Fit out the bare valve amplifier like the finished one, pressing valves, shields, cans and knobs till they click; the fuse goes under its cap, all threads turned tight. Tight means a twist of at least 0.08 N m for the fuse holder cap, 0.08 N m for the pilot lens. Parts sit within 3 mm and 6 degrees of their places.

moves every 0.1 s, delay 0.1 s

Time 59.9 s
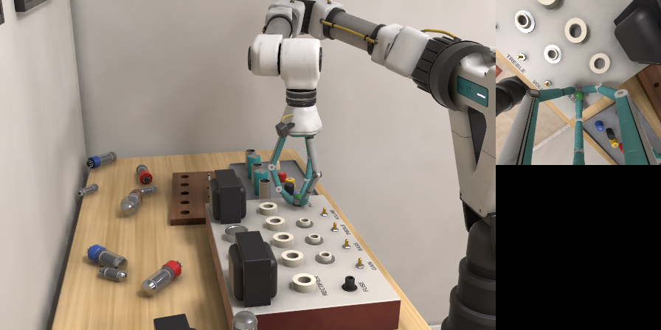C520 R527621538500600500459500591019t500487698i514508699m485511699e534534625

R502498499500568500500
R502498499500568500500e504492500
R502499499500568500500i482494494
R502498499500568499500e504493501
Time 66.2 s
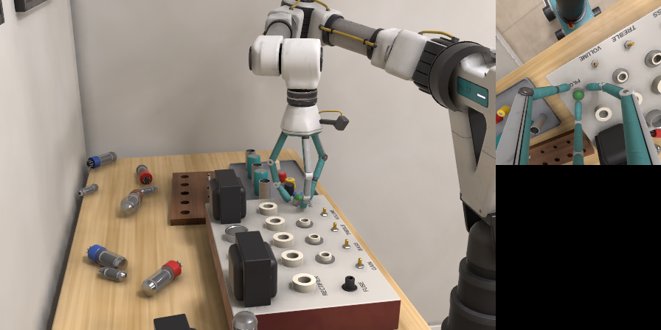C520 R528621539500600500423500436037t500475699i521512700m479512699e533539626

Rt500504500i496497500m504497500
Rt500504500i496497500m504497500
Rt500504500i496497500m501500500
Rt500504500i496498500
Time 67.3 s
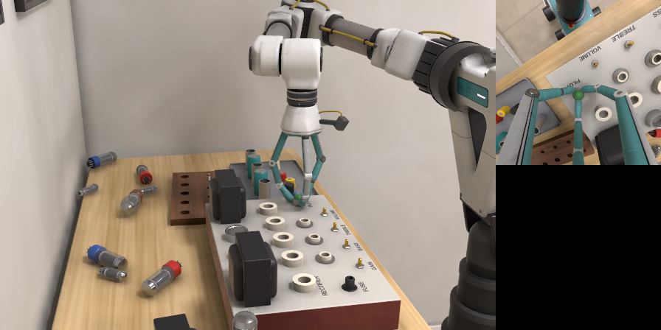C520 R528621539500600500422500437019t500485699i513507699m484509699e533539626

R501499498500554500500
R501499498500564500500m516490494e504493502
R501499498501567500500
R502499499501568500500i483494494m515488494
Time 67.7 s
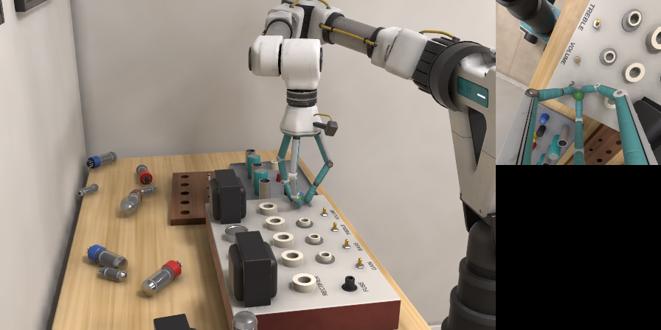C520 R528622539501600500400501493019t500486698i513506699m485511699e534537626

R502499499500568500500i481494493m516487493e504496502
R502499499500568500500t500512496i478493492m518485492
R502499499500568500500t500514495i476492490m520483491e504494502
R502499499500568500500i474491490m521483491
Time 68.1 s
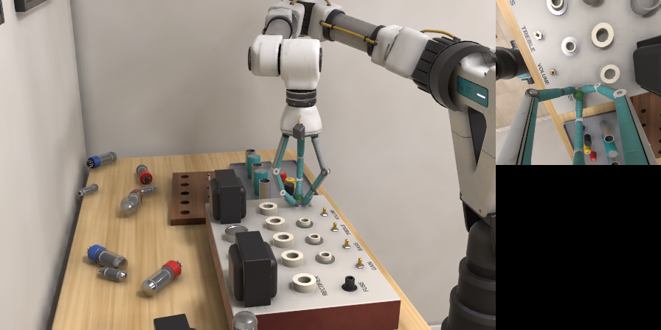C520 R527622538500600500427500568018t500486698i514506699m485511699e534535625

R502499499500568500500
R503498499500568500500i474492490m521482490e503495500
R503498499500568500500
R503499499500568500500e504492501
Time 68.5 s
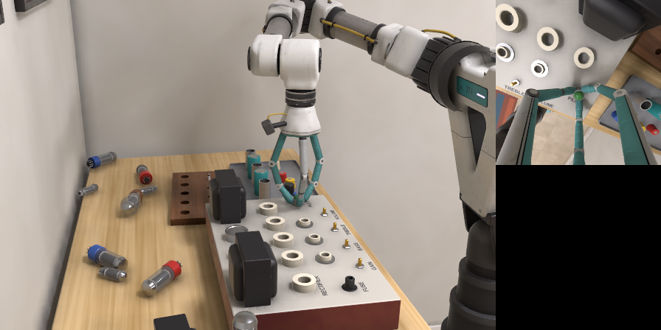C520 R527622538500600500500500600018t500487698i513506699m485511699e534533625

R503499499500568499500i474493490m520482490
R503498498500568499500e504492502
R503498498500568499500
R503498498500568500500i473494490m519483491
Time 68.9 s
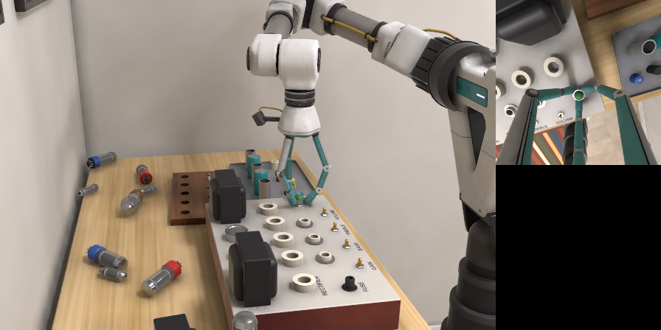C520 R526622539500600500573500569018t500486698i514506699m485510699e535530625

R503499498500568500500e504493501
R503498497500568500500i475491490m521487491
R503498497500568500500i476489490m523489491
R503498497500568500500e505491501
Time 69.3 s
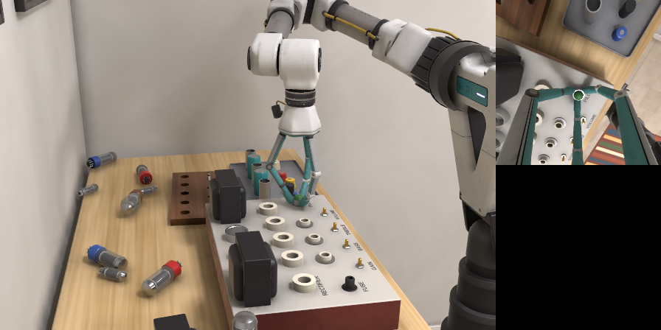C520 R527622540500600500600500494018t500486698i513508699m484507699e536527624

R503499497500569500500
R503498497500569501500i472495490m519485492
R502498497500556501500t500515495i471500490m516481492
R501498497499534500500i471501490m513478492
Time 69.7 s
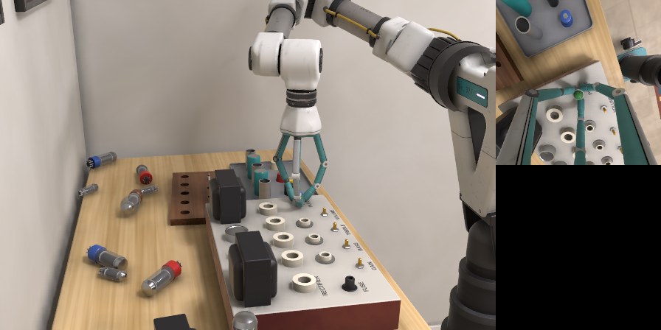C520 R527622539500600501564501423018t500485698i514502699m489513699e536523623

R501498498499515500500i471502490m512476492
hold
Ri471503490m511474491
hold
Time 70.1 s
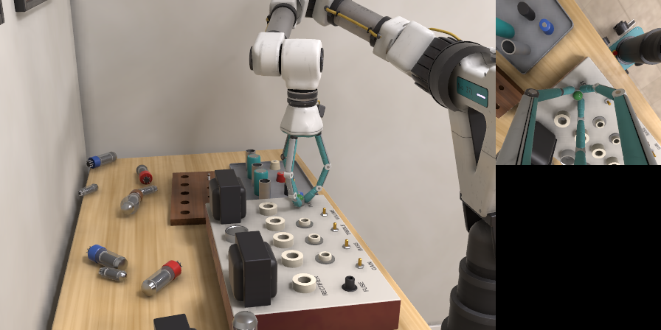C520 R528622540500600500547500412017t500485698i512503698m488513699e537523623

Rt500513496i484496494m513485494
R498499497t500504499i494500499m504493499
Rt500499500i501500500m500501500
Rt500499500i501501500m499500500
Rt500499500i500502500m498501500
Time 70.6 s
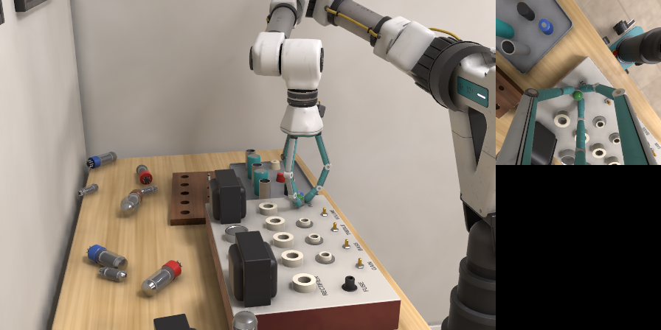C520 R528622539500600500547500412020t500483699i513503699m488514699e537523623

Rt500499500i500502500m497501500
Rt500495500i504505500m494502500
Rt500489500i509510500m492501500
Rt500492500i509511500m493499500
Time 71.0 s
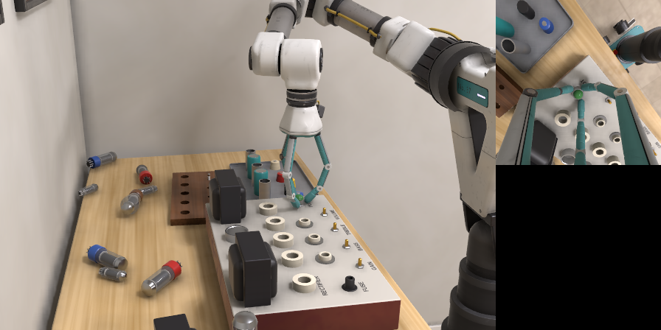C520 R527622539500600500547500412027t500480699i517505699m485516699e537523623

Ri505506500m495498500
Ri500501500
hold
hold
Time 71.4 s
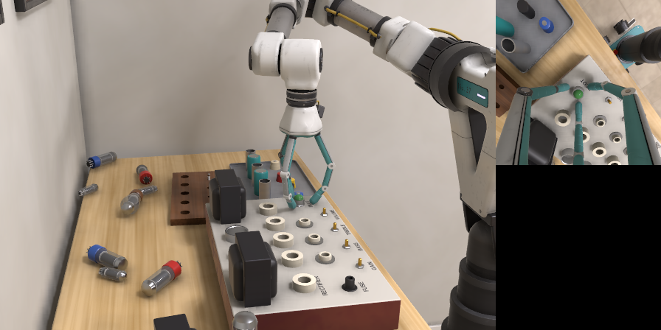C520 R527622539500600500547500412043t500472699i525514699m477514699e537523623

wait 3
R501494499t500499500m500499500
R501488499t500504500i495497499m505496499e506495503
R501477499t500501500i499499500m501499500
R502470503500498500500t500501500i498499500m503499500
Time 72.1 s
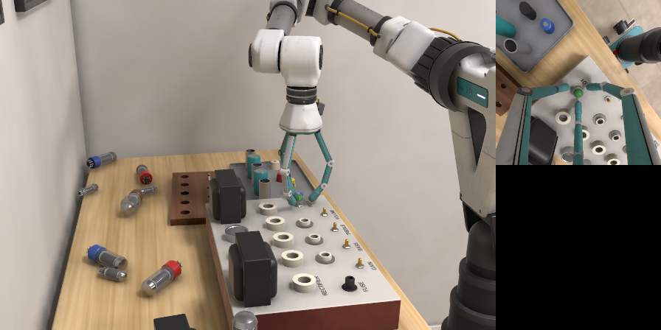C520 R527620539500600500547500412037t500474699i521512699m479512699e538522623

R501471522500486500500t500507499i491495498m509495498
R501477544500473500500t500501500i498499500m502499500
R501487562501464500500t500506499i493496498m507496498e552533559
R501495569501461500500t500497501i505503502m494503502e558543559
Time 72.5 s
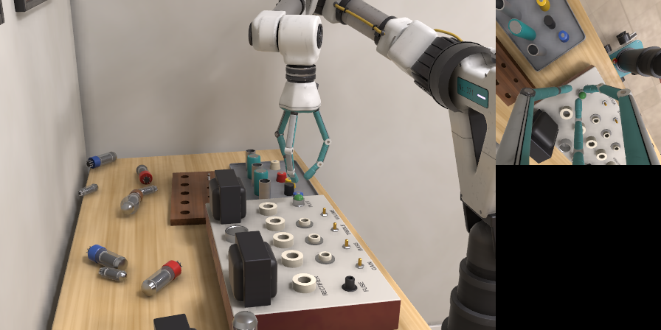C520 R527611548500600499564500423027t500477699i517510698m484510698e545523631

R501502571501460500500m495503501e561549552
R501506570501460500500e562552544
R501509570501460500500i502501500
R501511569501460500500
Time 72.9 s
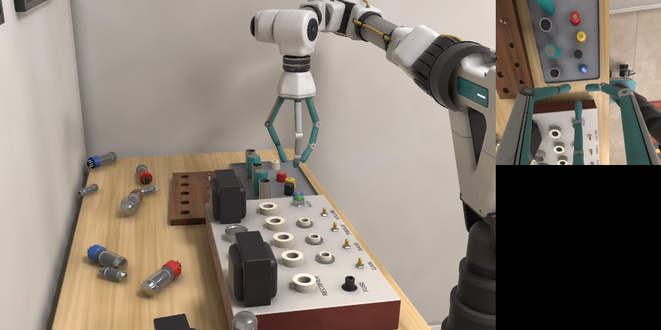C520 R527611570500600499589500455035t500476699i520512700m480512699e566539650

R502515566502460500500
R502519560502463500500
R501519545502470500500
R501517528501479500500
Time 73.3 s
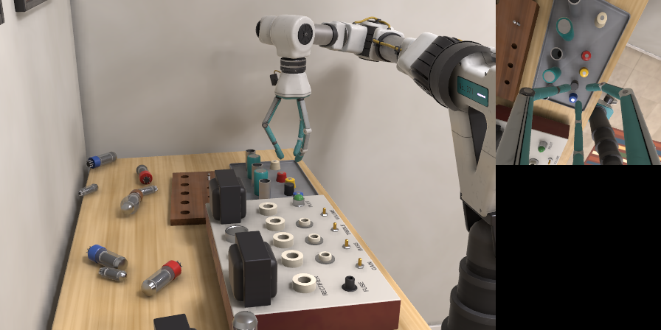C520 R527617596500600499600500505036t500476699i521512699m479512699e586557659

R501511513501488501500
hold
hold
hold
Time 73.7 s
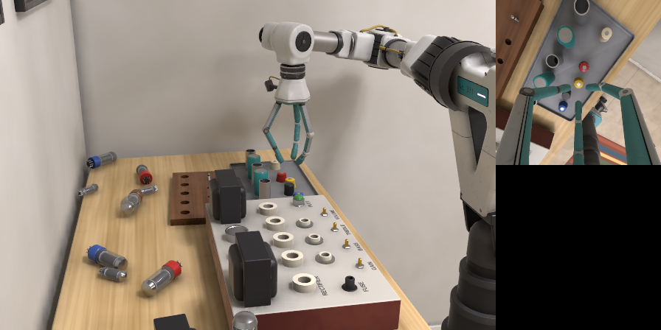C520 R527621602500600500598500519036t500476699i521512699m479512699e593563660

hold
hold
R500504499
R499510499
R499521500
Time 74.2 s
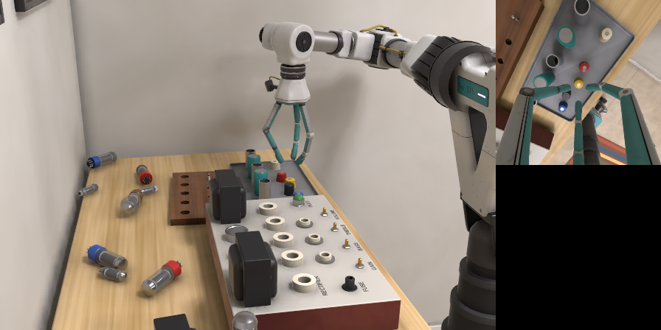C520 R527622602500600500598500520036t500476699i521512699m479512699e593563660

R499529500500500499500
R500531500
R500527499500500500500
R501520499
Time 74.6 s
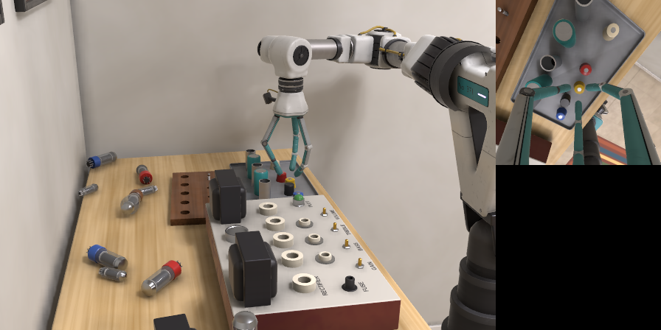C520 R526631602501600500598499520036t500476699i521512699m479512699e593563660

R501513499
R501507499
hold
hold
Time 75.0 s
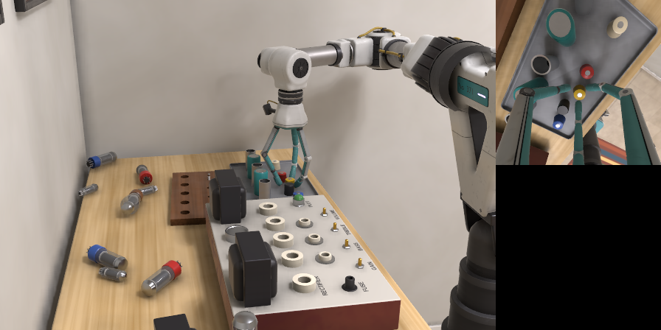C520 R526637602500600500598500520036t500476699i521512699m479512699e593563660

hold
Rt500503500i498499500m502499500
Rt500505500i496498500m504498500
Rt500505500
Rt500505500i496498500m504498500
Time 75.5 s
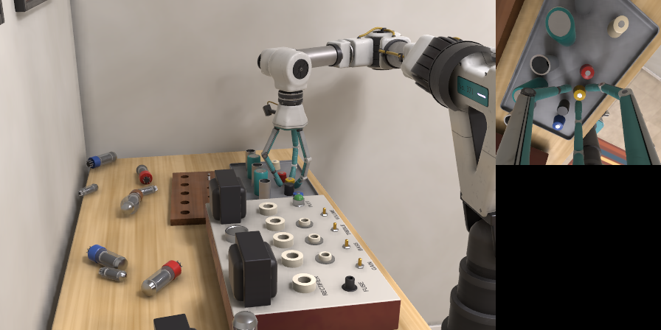C520 R526637602500600500598500520031t500478699i519511699m481511699e593563660

Rt500505500i496498500m504497500
Rt500505500i496498500
Rt500501500i499500500m500499500
Rt500505498i493496497m507496497
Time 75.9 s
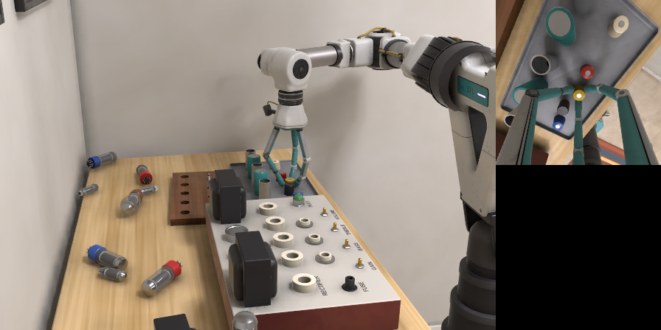C520 R526637602500600500598500520023t500484700i516509700m484509700e593563660

Rt500510496i487491495m514492495
Rt500514495i483489493m518490493
R501498499
R501494499t500512496i483490493m516491494
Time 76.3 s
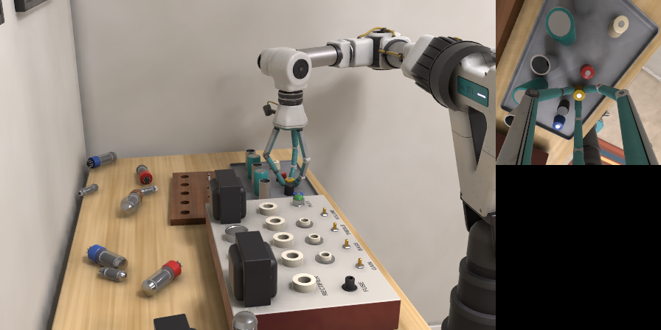C520 R526637602500600500598500520020t500485699i515509699m486508699e593563660

R501488499
R502476495m517492494
R503466489
R505463474
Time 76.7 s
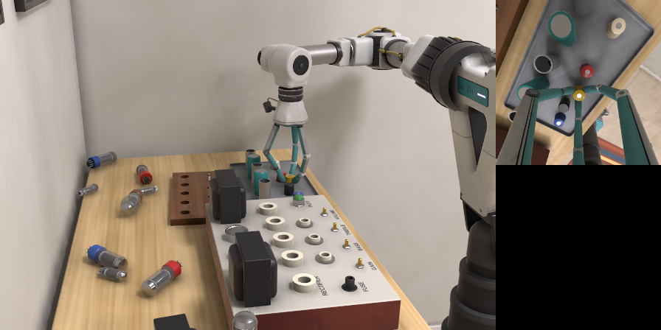C520 R526635602500600500598500519019t500486699i515509699m486508699e593563660

R507465459500499500500
R509470448
R510475443
R511480441500499500500
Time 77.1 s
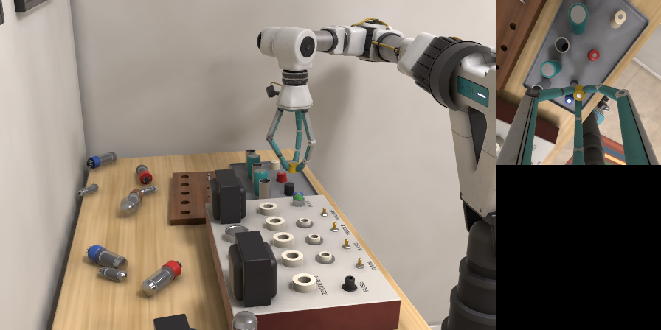C520 R528623592500600500598500520019t500486699i515509699m486508699e584556658

R512483440
R512485439
R512486439e450463469
R512488438499499500500
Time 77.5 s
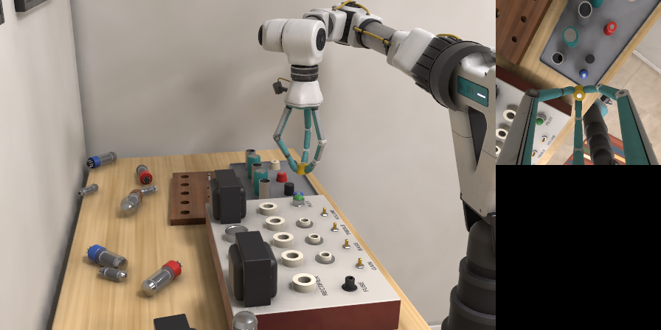C520 R532616570500600501598500521019t500486699i515509699m486508699e565543651

R512490438
R512492438
R512494438499499499500e454473448
R511498440i483489493m517493493e459475447
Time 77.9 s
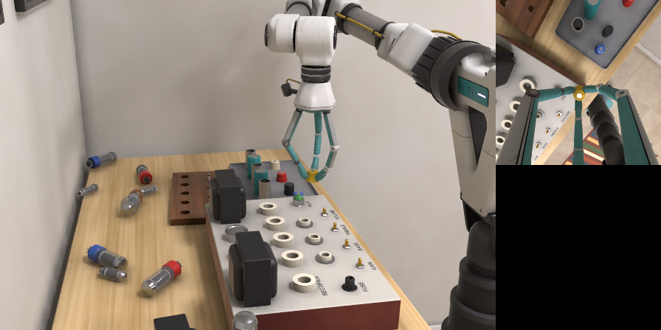C520 R535612548500600501598500522019t500486699i515509699m486508699e545530635

R511501444499499500500
R508505457
R507508472
R504506486
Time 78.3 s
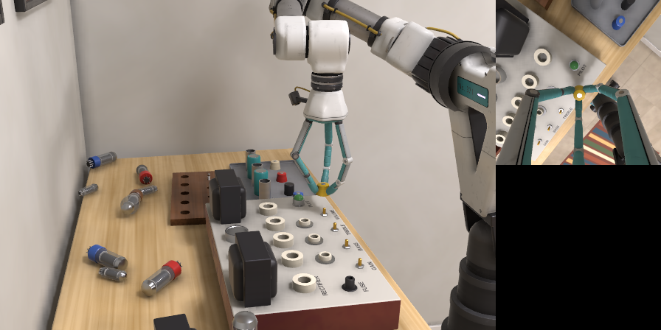C520 R538612529500600501597500523019t500486699i515508699m486509698e531521614

hold
Ri482491493m516493494
hold
hold
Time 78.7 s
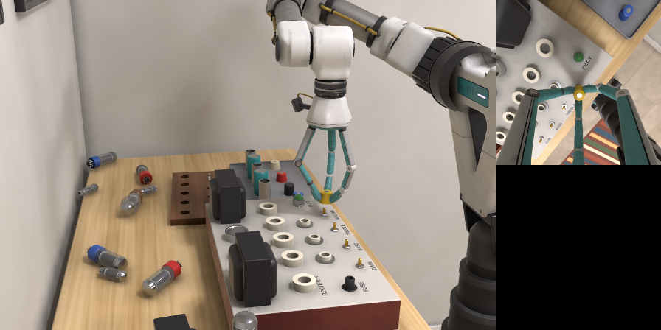C520 R539614526500600500597500523019t500486699i515508699m487509698e529521611

R500503499
R499506499501500501500
R499509499
R500509499
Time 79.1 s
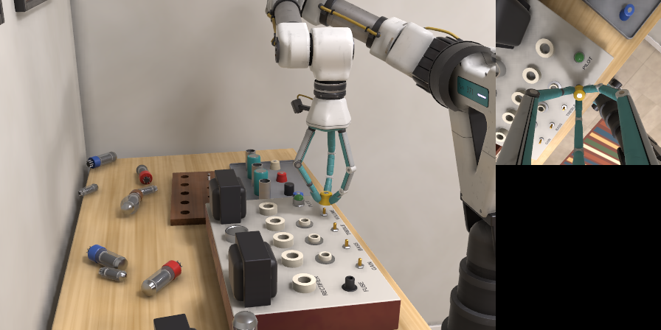C520 R539615526500600500597500523019t500486699i515509699m486509698e529522611

R501509499
R501508500
R501508499
R501507499
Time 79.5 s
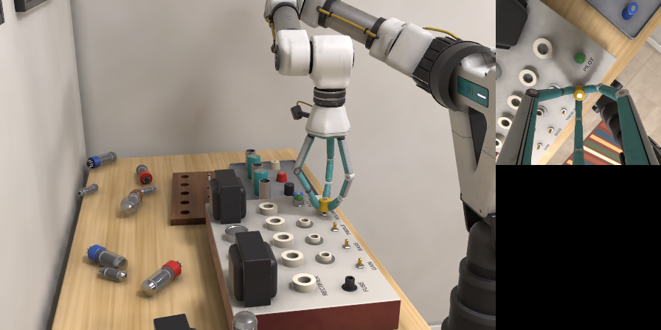C520 R538619526499600501597501523019t500486699i515509699m486509698e527523610

R501505499
hold
hold
R501502499t500516494i475487489m522489491
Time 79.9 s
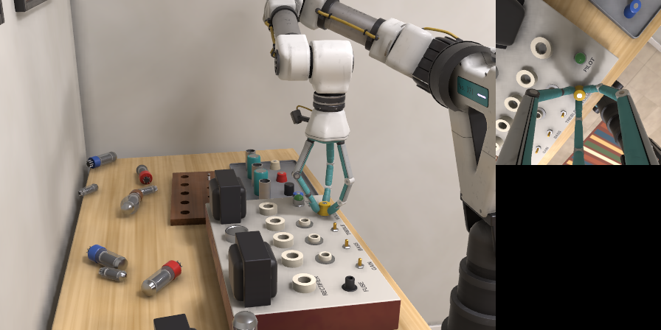C520 R538620526499600501597501523019t500486698i515509699m486509698e527524609

R501505499t500531486i457476476m540478478
R501508499t500546475i441467458m557468460
R501511500i440466457m557468460
R501514500t500545475i441466459m556467460
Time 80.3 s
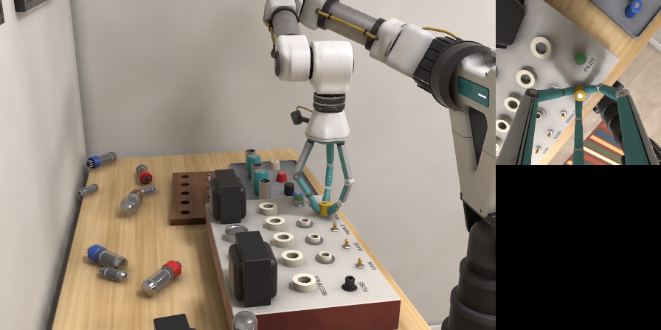C520 R538621525499600500597501523017t500488697i515509698m488508697e526524609

R502517500
R502518501i441466459
R501519501
Ri441467461m554468463
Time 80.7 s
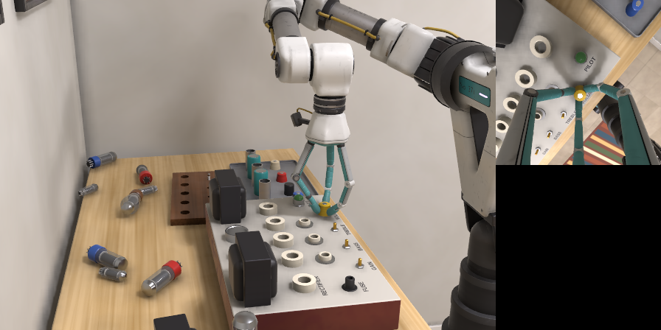C520 R539622525499600500597501523017t500488696i516508697m489508696e526525609

hold
R501518502
hold
hold
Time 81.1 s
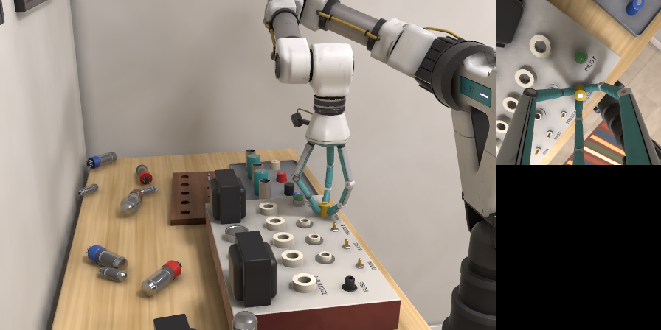C520 R539622525499600500597501523017t500488695i517508696m490508695e526525609

R501512502e499503501
R501507502e501499502
R501501502e503497503
R501497502e503499504
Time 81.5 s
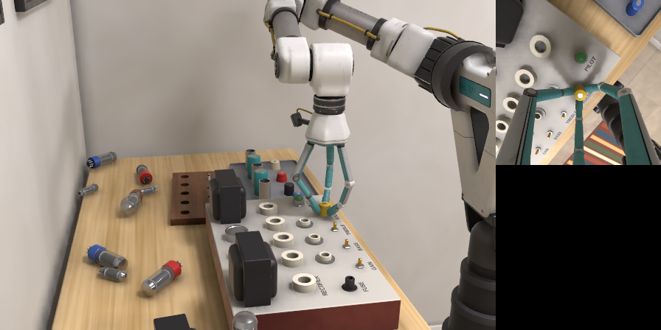C520 R538622525499600500597501523017t500488695i517508697m489508696e526525609

R501496502
hold
hold
Rm554467462
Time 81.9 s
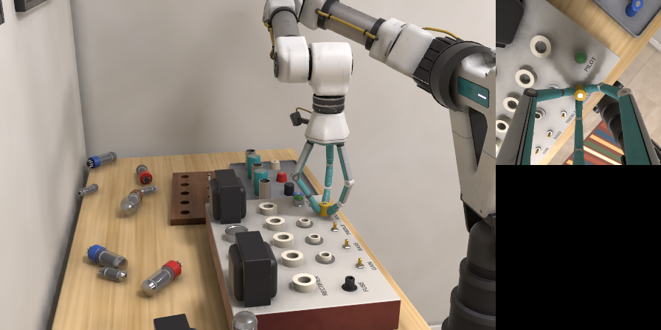C520 R538621525500600500597500523017t500488696i517508697m489508696e526524609

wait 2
R501498501t500524490i467482485m530482485
R501499501t500501500i500500501m500500501
Rt500499500i501500500
R501500501t500499500i501501500m499501500
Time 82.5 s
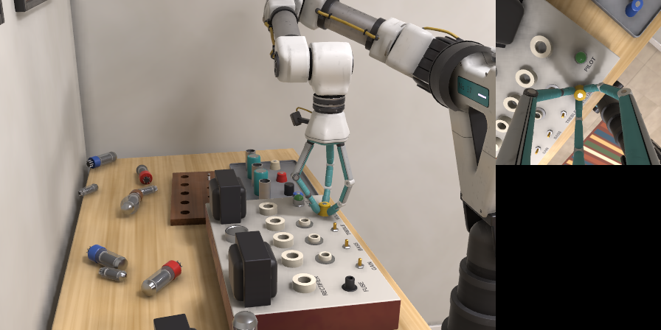C520 R538621525499600500597501523020t500486697i517509698m487509698e527524609

Rt500499499i501501499m499500499
Rt500499499i502501500m499501499
Rt500492501i506504501m493504501
Rt500488503i505504502m490505502
hold
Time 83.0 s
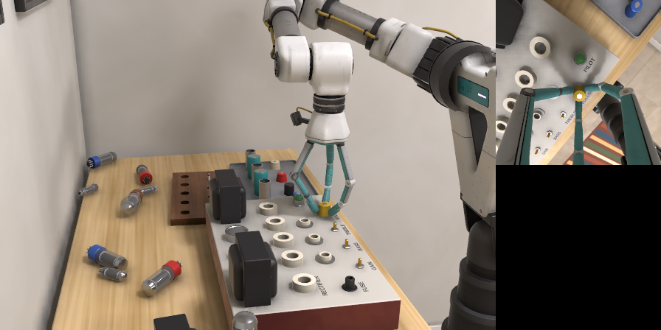C520 R538621526499600501597501523028t500482696i520511698m483511697e527524609

R501499499m496502501
hold
Ri501501500
R501496499
R501491499
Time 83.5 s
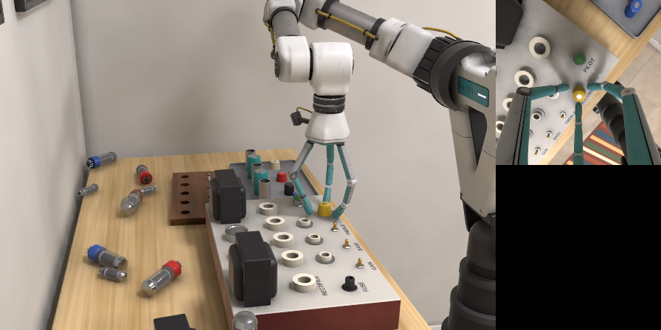C520 R538621526499600501597501523044t500472699i524514699m475515699e527524609

R501482499
R501472499
R499469512500499501500
R495474535500498500500
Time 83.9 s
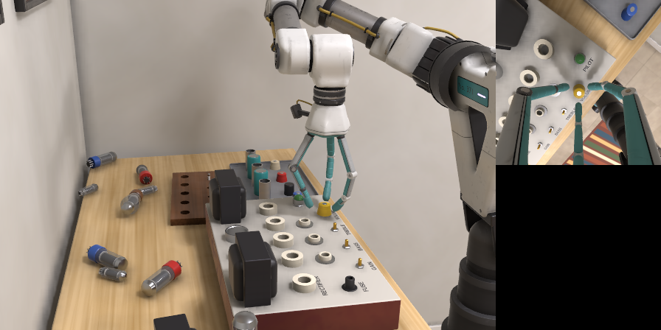C520 R538616526499600501597501523044t500472699i525514699m475515699e528522610

R492485558500497500500e547519569
R490496571500497500500e557532576
R490504575500497500500e564541573
R490510575501497500500e567546565
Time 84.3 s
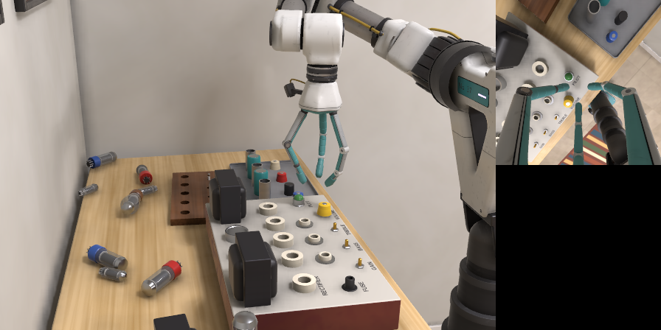C520 R535610542499600500597501526044t500472699i525514699m475515699e542526630

R490515573501497499500m500499500e568549555
R491519569501497500500e567548544
R493522557501497500500
R495521539
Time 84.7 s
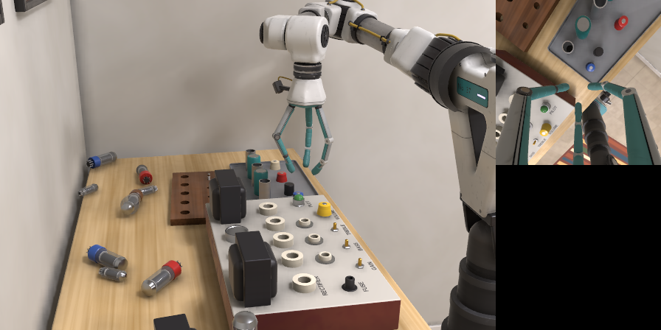C520 R532615568499600499596501529044t500472699i525514699m475514699e565543651

R498517521
R499509508
hold
hold
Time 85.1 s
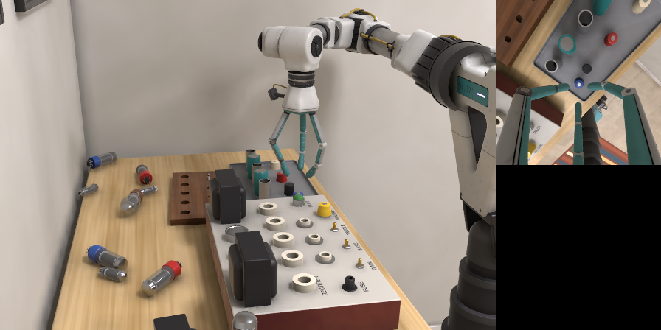C520 R530621579500600500595501531044t500472699i525514699m475514699e575550655

hold
R500504498t500504500i496498500m504498500
R500510498t500503500i495497499m505497499
R500521499500500499500t500500501i499500500m501500500
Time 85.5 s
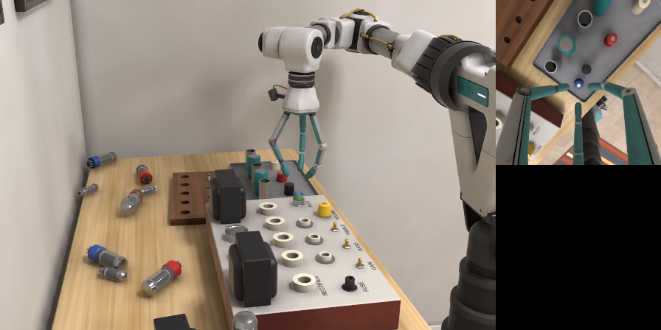C520 R530622579499600500595501531042t500473699i524514699m476513699e575550655

R500529499t500501500i499499500m502499500
R500531499t500507498i493496498m508496498
R501527499t500502500i499499500m502499500
R501520499t500506499i493496498m507496498
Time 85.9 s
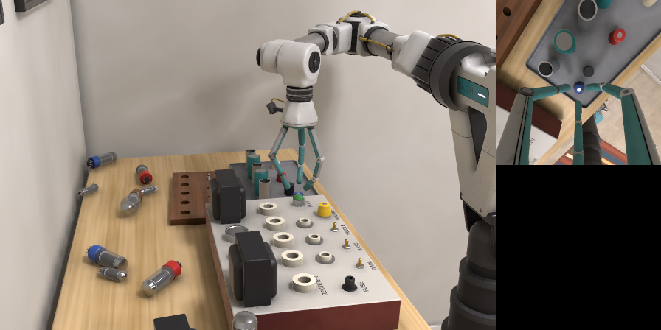C520 R530631579500600500595500531033t500477699i520512698m481511699e574552655

R501514499t500497502i504502502m495503502
Rt500497501
R501502499t500496501
hold
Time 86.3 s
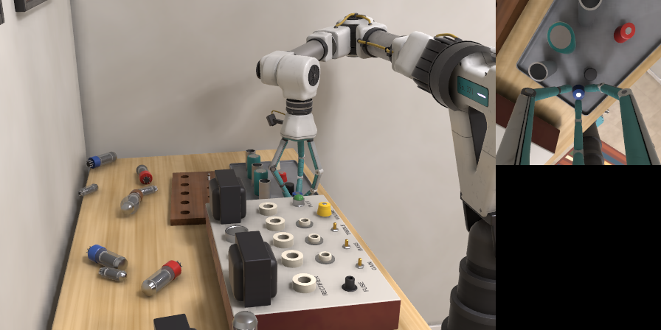C520 R530637579500600500595500531033t500477700i520511699m481511699e573553655

hold
hold
R500499499t500505500i495497500m505497500
R499499498
Rt500505500m505497500
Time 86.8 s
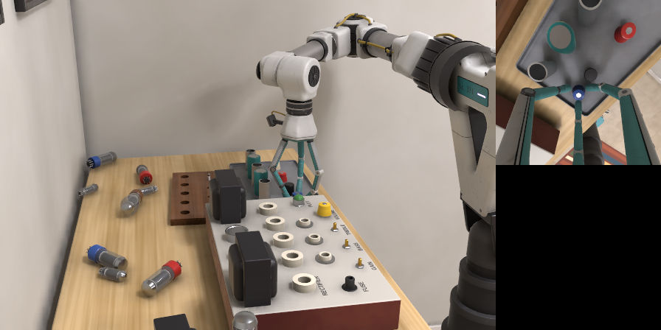C520 R530637579500600500595500531030t500479700i519511700m481511700e573553655

R500498498t500505500i495497500m505497500
R501493499t500505500m505497500
R501487499t500505500i499500500m501500500
R501475497t500505498i493496497m507496497
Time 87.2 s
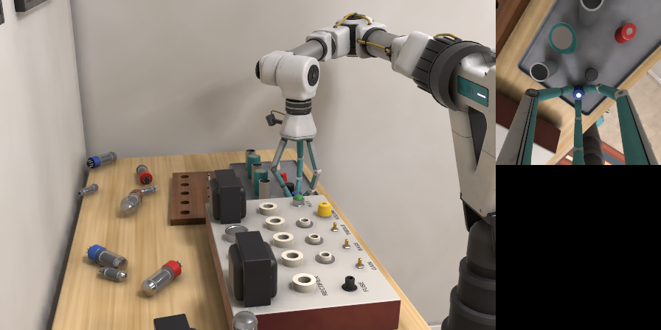C520 R529636579500600500595500531022t500483700i516509700m485509700e573553655

R503465492t500509496i486492494m514492494
R505460476t500513495i480488492m520488492
R509462459i481489493m519490493e467471483
R511468444e451461471
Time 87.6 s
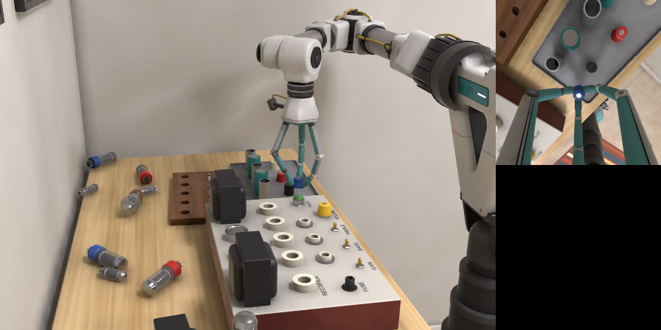C520 R530626576500600500595500531020t500485699i515508699m486508699e571550654

R512474438501501500500i482490493m518491493e446459465
R513480435e444461456
R514483434e446464450
R513486433499501500500e450467445
